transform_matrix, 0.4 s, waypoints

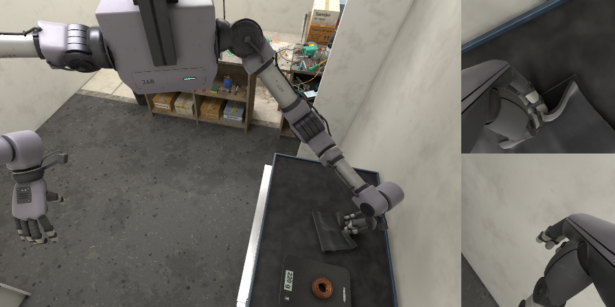R 378 -354 259, 0 0 -100, 100 0 0, 96, tips 15 -12 123, 26 105 124, 5 106 125, -16 106 122, -40 102 103. L 436 562 29, -7 -66 -74, -9 -74 67, 0, tips 14 -48 120, 21 -56 125, 5 -58 125, -11 -51 122, -29 -52 110. Base. Camera 752 89 928, -63 9 -77, 14 99 0
right matrix: 0.000 1.000 0.000 0.378 1.000 0.000 0.000 -0.354 0.000 0.000 -1.000 0.259; gripper: 0.096; thumb: 0.015 -0.012 0.123; index: 0.026 0.105 0.124; middle: 0.005 0.106 0.125; ring: -0.016 0.106 0.122; little: -0.040 0.102 0.103
left matrix: 0.993 -0.088 -0.074 0.436 -0.115 -0.739 -0.664 0.562 0.004 0.668 -0.744 0.029; gripper: 0.000; thumb: 0.014 -0.048 0.120; index: 0.021 -0.056 0.125; middle: 0.005 -0.058 0.125; ring: -0.011 -0.051 0.122; little: -0.029 -0.052 0.110
base: 0.000 0.000 0.000

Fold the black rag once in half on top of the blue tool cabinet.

left matrix: 0.993 -0.088 -0.074 0.436 -0.115 -0.740 -0.663 0.562 0.003 0.667 -0.745 0.033; thumb: 0.016 -0.045 0.121; index: 0.021 -0.054 0.123; middle: 0.005 -0.058 0.124; ring: -0.012 -0.059 0.122; little: -0.030 -0.057 0.110
